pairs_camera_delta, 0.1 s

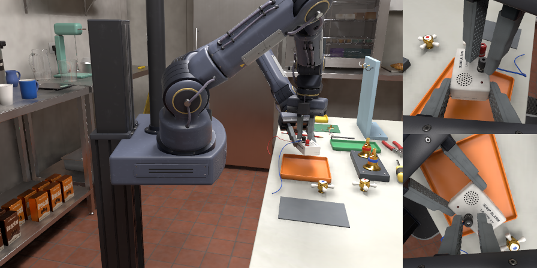R 324 5 1126, 1 96 29, 86 14 -49, 20. L 333 26 1165, 9 73 -68, -100 4 -9, 49. Base. Camera 453, 0 -96 -29

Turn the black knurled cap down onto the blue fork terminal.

R: position x=+0 y=+0 z=+0 rotation rx=-0.4 ry=-26.7 rz=-8.2 | L: position x=+0 y=+0 z=+0 rotation rx=-0.1 ry=+0.0 rz=+0.0 grip=-10 | base forward=+0 left=+0 turn_left=+0.0
